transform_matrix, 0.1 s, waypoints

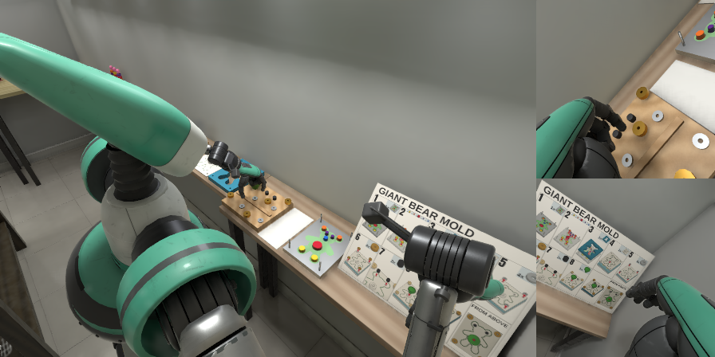R 338 -400 369, 0 0 -100, 100 0 0, 96, tips 15 -12 123, 21 106 124, 4 106 125, -13 107 122, -28 104 102. L 397 284 102, 0 0 -100, -99 12 0, 44, tips 15 -6 124, 15 -87 125, 7 -44 74, -10 -40 66, -21 -39 60. Base. Camera -12 -479 810, 42 68 -60, 83 -55 -3
right matrix: -0.001 1.000 0.000 0.338 1.000 0.001 0.002 -0.400 0.002 0.000 -1.000 0.369; gripper: 0.096; thumb: 0.015 -0.012 0.123; index: 0.021 0.106 0.124; middle: 0.004 0.106 0.125; ring: -0.013 0.107 0.122; little: -0.028 0.104 0.102
left matrix: -0.120 -0.993 0.004 0.397 -0.993 0.120 -0.003 0.284 0.002 -0.004 -1.000 0.102; gripper: 0.044; thumb: 0.015 -0.006 0.124; index: 0.015 -0.087 0.125; middle: 0.007 -0.044 0.074; ring: -0.010 -0.040 0.066; little: -0.021 -0.039 0.060
base: 0.000 0.000 0.000

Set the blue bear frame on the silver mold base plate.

right matrix: -0.002 1.000 0.001 0.338 1.000 0.002 0.000 -0.401 0.000 0.001 -1.000 0.369
left matrix: -0.008 -1.000 0.003 0.388 -1.000 0.008 -0.003 0.390 0.003 -0.003 -1.000 0.102; thumb: 0.015 -0.007 0.124
